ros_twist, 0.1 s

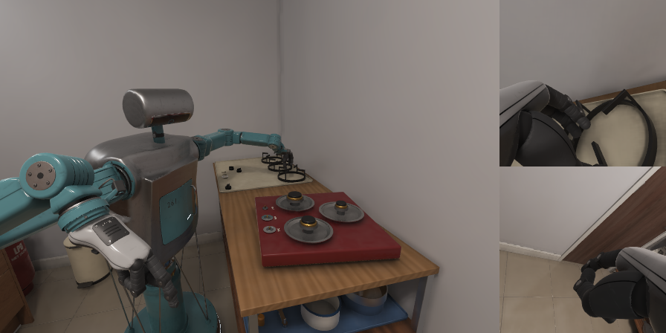R 402 -440 233, 0 0 -100, 99 -17 0, 0, tips 32 78 95, 29 110 121, 5 40 64. L 448 703 111, 5 17 -98, -29 -94 -18, 46, tips 15 -16 124, 22 -77 125, 4 -78 125. Base. Camera 683 -660 529, -32 90 -29, 95 32 -5

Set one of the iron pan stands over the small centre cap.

right_twist: {linear: {x: 0.000, y: 0.000, z: 0.000}, angular: {x: 0.00, y: 0.00, z: 0.00}}
right_gripper: {position: 0.000}
right_thumb: {thumb_x: 0.000, thumb_y: 0.000, thumb_z: 0.000}
right_index: {index_x: 0.000, index_y: 0.000, index_z: 0.000}
right_middle: {middle_x: 0.000, middle_y: 0.000, middle_z: 0.000}
left_twist: {linear: {x: -0.019, y: 0.023, z: -0.002}, angular: {x: -0.04, y: -0.03, z: 0.07}}
left_gripper: {position: 0.046}
left_thumb: {thumb_x: 0.000, thumb_y: 0.000, thumb_z: 0.000}
left_index: {index_x: 0.000, index_y: 0.000, index_z: 0.000}
left_middle: {middle_x: 0.000, middle_y: 0.000, middle_z: 0.000}
cmd_vel: {linear: {x: 0.000, y: 0.000}, angular: {z: 0.00}}
